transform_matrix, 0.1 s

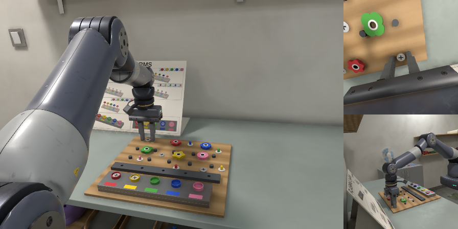R 698 98 21, 1 0 -100, 0 100 0, 29. Base. Camera -50 -216 417, 90 26 -36, 26 -96 -5
matrix: -1.000 -0.003 0.011 0.698 -0.003 1.000 0.004 0.098 -0.011 0.004 -1.000 0.021; gripper: 0.029
base: 0.000 0.000 0.000

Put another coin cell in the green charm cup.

matrix: -1.000 -0.003 0.011 0.698 -0.003 1.000 0.004 0.098 -0.011 0.004 -1.000 0.020; gripper: 0.027
